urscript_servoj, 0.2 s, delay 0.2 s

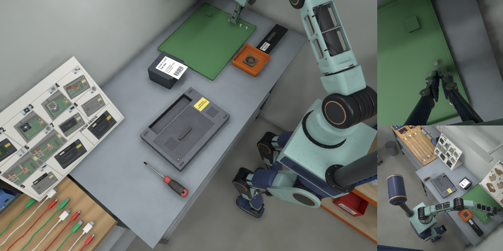R joints 29 59 -14 59 22 55 -43, 618 -381 37, 20 -1 -98, -7 -100 0, 8. Torso joints 354. Base. Camera 177 574 884, 27 -36 -89, -79 -61 0
servoj([0.5020, 1.0302, -0.2447, 1.0235, 0.3921, 0.9576, -0.7447])
rq_move(241)
set_torso([0.354])
set_base([0.000, 0.000, 0.0000])

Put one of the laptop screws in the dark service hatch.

servoj([0.5020, 1.0244, -0.2451, 1.0223, 0.3905, 0.9646, -0.7433])
rq_move(255)
set_base([0.000, 0.000, 0.0001])
